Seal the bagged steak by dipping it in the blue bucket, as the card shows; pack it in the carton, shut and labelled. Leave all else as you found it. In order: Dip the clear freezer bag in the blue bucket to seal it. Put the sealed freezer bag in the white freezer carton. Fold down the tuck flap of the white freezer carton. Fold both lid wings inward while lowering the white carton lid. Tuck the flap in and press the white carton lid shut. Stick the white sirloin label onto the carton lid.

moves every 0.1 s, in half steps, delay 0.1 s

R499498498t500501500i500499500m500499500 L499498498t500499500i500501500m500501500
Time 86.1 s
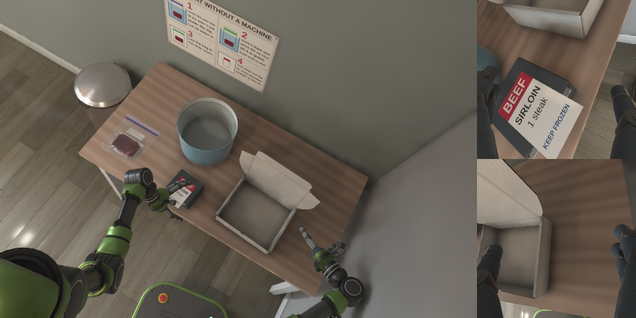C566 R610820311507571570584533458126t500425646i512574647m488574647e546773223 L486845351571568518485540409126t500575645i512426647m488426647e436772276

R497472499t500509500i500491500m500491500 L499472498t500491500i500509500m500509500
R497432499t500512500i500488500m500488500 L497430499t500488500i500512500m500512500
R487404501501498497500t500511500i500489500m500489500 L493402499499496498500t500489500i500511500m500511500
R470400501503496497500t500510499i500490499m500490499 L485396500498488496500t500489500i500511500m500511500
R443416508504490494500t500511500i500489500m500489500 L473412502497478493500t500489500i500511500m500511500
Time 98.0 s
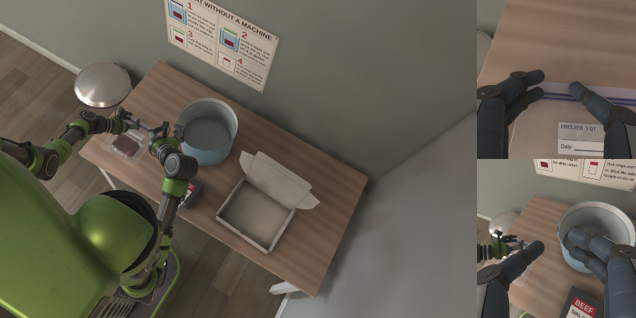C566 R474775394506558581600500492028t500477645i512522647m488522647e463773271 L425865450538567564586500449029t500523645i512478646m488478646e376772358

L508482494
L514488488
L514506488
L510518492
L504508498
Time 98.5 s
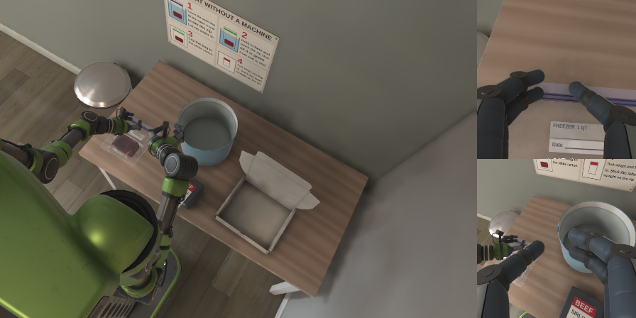C566 R474775394506558581600500492028t500477645i512522647m488522647e463773271 L427863449538567564586500449029t500523645i512478646m488478646e376772356

L501490497
L508482493
L514488488
L514506488
L510516494
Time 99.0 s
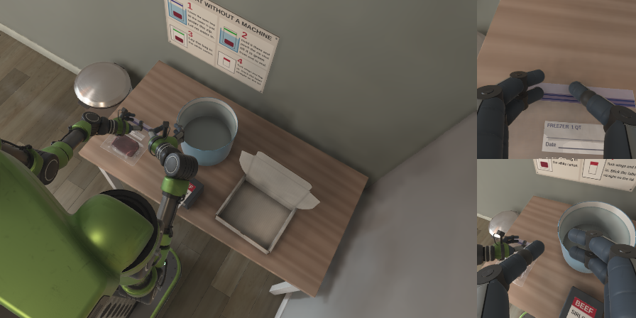C566 R474775394506558581600500492028t500477645i512522647m488522647e463773271 L428863448538567564586500449029t500523645i512478646m488478646e376772355

L504506498
L502488499
L508482493
L514490488
L514506488
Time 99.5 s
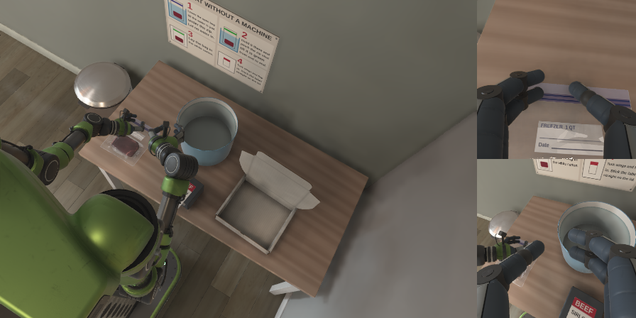C566 R474775394506559581600500492028t500477645i512522647m488522647e463773271 L430863447538567564586500449029t500523645i512478646m488478646e376772355

L508518493
L503506497
L502488499
L508482494
L515490489
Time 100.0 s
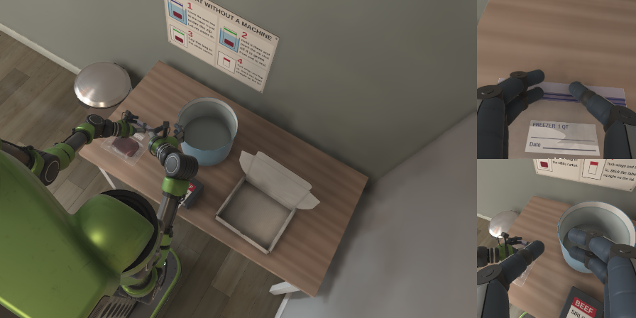C566 R474775394506559581600500492028t500477645i512522647m488522647e463773271 L432863446538567564586500449029t500523645i512478646m488478646e376772355

L514508488
L508518493
L503506497
L501488497
L508482493
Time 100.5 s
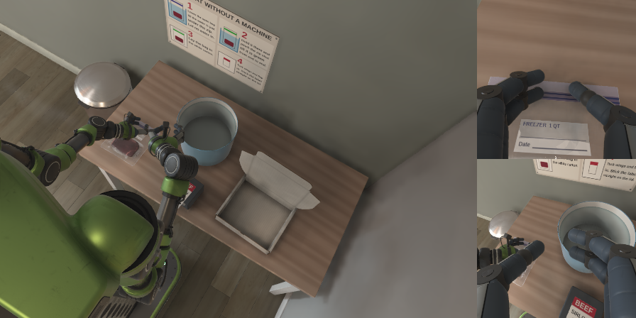C566 R474775394506559581600500492028t500477645i512522647m488522647e463773271 L434864445538567564586500449029t500523645i512478646m488478646e377772355

L514490488
L515506489
L510516494
L504506498
L501490497
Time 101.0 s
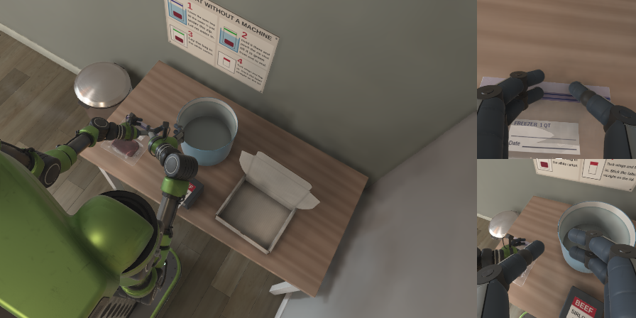C566 R474775394506558581600500492028t500477645i512522647m488522647e463773271 L436864443538567564586500449029t500523645i512478646m488478646e377772354

L508482493
L514488488
L514494488
hold
hold
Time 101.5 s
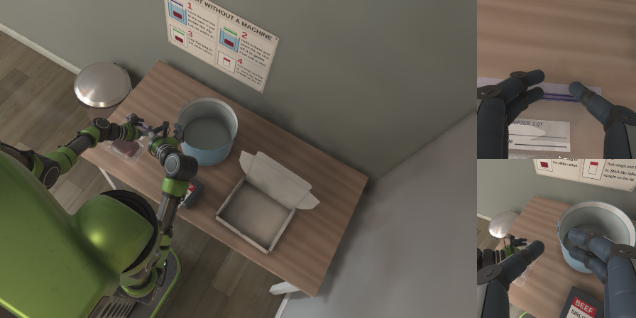C566 R474775394506558581600500492028t500477645i512522647m488522647e463773271 L439862442538567564586500449029t500523645i512478646m488478646e377773352

hold
hold
L500510500
L499518498
L499508498
